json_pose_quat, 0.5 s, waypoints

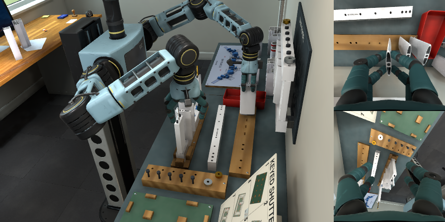R 398 -297 318, -6 16 -99, -93 -36 0, 69, tips 19 -43 131, 19 43 131, -19 43 131, -19 -43 131. L 554 111 185, 0 0 -100, -1 100 0, 3, tips 19 8 131, 19 -11 131, -19 -10 130, -19 9 130. Base. Camera 616 -1013 834, -30 77 -56, 95 30 -10
{"right": {"position": [0.398, -0.297, 0.318], "rotation": [0.050, -0.823, 0.562, 0.069], "gripper": 0.069, "thumb": [0.019, -0.043, 0.131], "index": [0.019, 0.043, 0.131], "middle": [-0.019, 0.043, 0.131], "ring": [-0.019, -0.043, 0.131]}, "left": {"position": [0.554, 0.111, 0.185], "rotation": [0.001, -0.004, 1.000, -0.002], "gripper": 0.003, "thumb": [0.019, 0.008, 0.131], "index": [0.019, -0.011, 0.131], "middle": [-0.019, -0.010, 0.130], "ring": [-0.019, 0.009, 0.130]}, "base": [0.000, 0.000, 0.000]}

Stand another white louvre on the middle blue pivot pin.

{"right": {"gripper": 0.070, "thumb": [0.019, -0.044, 0.130]}, "left": {"position": [0.400, 0.020, 0.213], "rotation": [0.001, 0.005, 1.000, -0.007], "gripper": 0.000, "thumb": [0.019, -0.010, 0.122], "index": [0.019, 0.015, 0.117], "middle": [-0.019, 0.013, 0.117], "ring": [-0.019, -0.014, 0.117]}}
